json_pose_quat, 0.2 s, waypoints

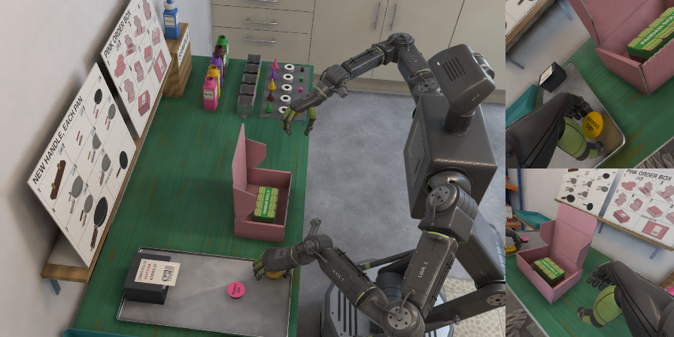R 437 -212 979, 10 40 -91, 93 30 23, 48, tips 15 15 124, 21 78 125, 4 79 125, -13 79 121, -28 81 109. L 470 249 822, 6 0 -100, -99 13 -6, 57, tips 15 -11 124, 21 -82 125, 4 -83 125, -12 -84 122, -28 -85 109. Base. Camera 452 1118 2160, 7 -69 -72, -99 -12 2
{"right": {"position": [0.437, -0.212, 0.979], "rotation": [0.074, -0.560, -0.802, -0.196], "gripper": 0.048, "thumb": [0.015, 0.015, 0.124], "index": [0.021, 0.078, 0.125], "middle": [0.004, 0.079, 0.125], "ring": [-0.013, 0.079, 0.121], "little": [-0.028, 0.081, 0.109]}, "left": {"position": [0.470, 0.249, 0.822], "rotation": [0.020, -0.659, 0.752, -0.020], "gripper": 0.057, "thumb": [0.015, -0.011, 0.124], "index": [0.021, -0.082, 0.125], "middle": [0.004, -0.083, 0.125], "ring": [-0.012, -0.084, 0.122], "little": [-0.028, -0.085, 0.109]}, "base": [0.000, 0.000, 0.000]}

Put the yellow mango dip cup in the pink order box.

{"right": {"rotation": [0.074, -0.559, -0.802, -0.197], "little": [-0.028, 0.080, 0.109]}, "left": {"position": [0.470, 0.248, 0.822], "rotation": [0.020, -0.660, 0.750, -0.019], "gripper": 0.049, "thumb": [0.015, -0.015, 0.124], "index": [0.021, -0.077, 0.125], "middle": [0.004, -0.078, 0.125], "ring": [-0.012, -0.079, 0.122], "little": [-0.028, -0.080, 0.109]}, "base": [0.001, 0.000, 0.000]}
